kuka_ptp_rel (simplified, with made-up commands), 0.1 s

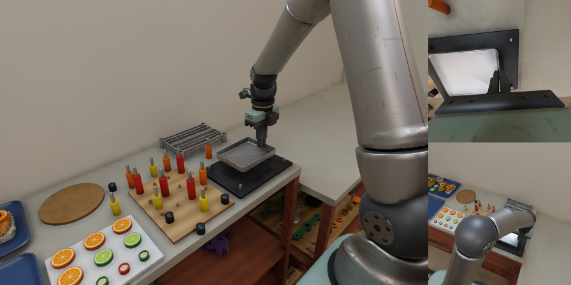R joints 18 22 -6 112 3 47 -25, 465 -182 72, 0 0 -100, 0 -100 0, 2. Torso joints 485. Base. Camera 0 391 471, 69 -55 -47, -65 -76 -5

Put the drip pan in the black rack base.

PTP_REL {A1 0.30, A2 0.68, A3 0.01, A4 0.03, A5 0.12, A6 -0.68, A7 -0.38}
GRIP(0.5)
